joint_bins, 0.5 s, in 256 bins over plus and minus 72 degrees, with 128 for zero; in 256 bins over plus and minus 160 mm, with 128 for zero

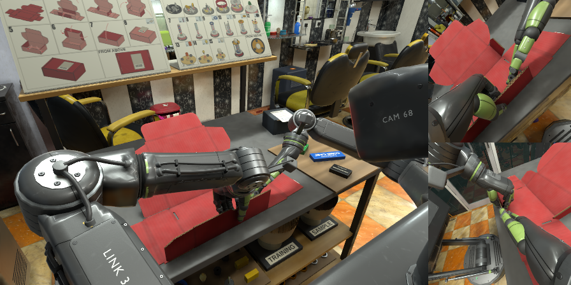R joints 67 51 -55 99 125 -92 8, 352 -150 918, -74 17 -65, 40 88 -23, 27, tips 56 104 74, 26 143 98, 4 150 107, -18 145 97, -40 124 84. L joints 114 20 -101 120 75 -75 93, 392 -15 896, -9 0 -100, -98 19 9, 0, tips 16 -35 124, 21 -48 125, 3 -45 124, -12 -47 121, -27 -49 109. Torso joints 284. Base. Camera 11 252 1366, 77 -41 -49, -49 -87 -3

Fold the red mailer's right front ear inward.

128 128 128 128 129 128 130 77 128 128 128 130 131 124 128 128 128 128 128 128 128 128 128 128 128 128 128 128 128 128 0 128 128 128 128 128 128 128 128 128 128 128 128 128 128 128 128 128 128 128
